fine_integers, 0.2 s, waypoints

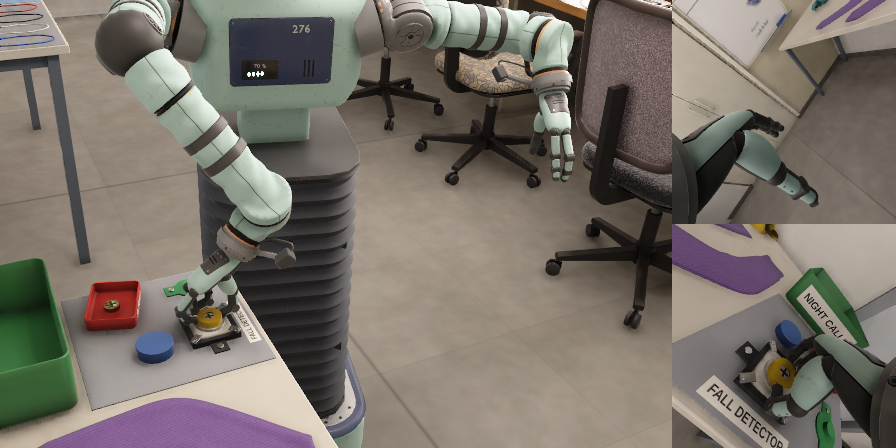R 508 -165 13, 0 0 -100, 26 -97 0, 19, tips 13 19 90, 14 63 90, 6 37 53. L 381 411 180, 0 0 -100, -100 0 0, 81, tips 13 10 103, 18 -89 104, 3 -89 105. Base. Camera 1423 -189 718, -84 20 -51, 21 98 4
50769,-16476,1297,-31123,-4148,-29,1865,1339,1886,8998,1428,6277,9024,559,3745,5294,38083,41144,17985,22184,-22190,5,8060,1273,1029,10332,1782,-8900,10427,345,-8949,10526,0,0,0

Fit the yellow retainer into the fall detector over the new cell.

50924,-16620,1391,-31130,-4154,-16,375,1739,4827,7479,1992,3201,7258,561,3752,5293,38188,41084,18023,22181,-22190,3,8060,1273,1029,10332,1781,-8900,10427,345,-8949,10526,4,-9,-4
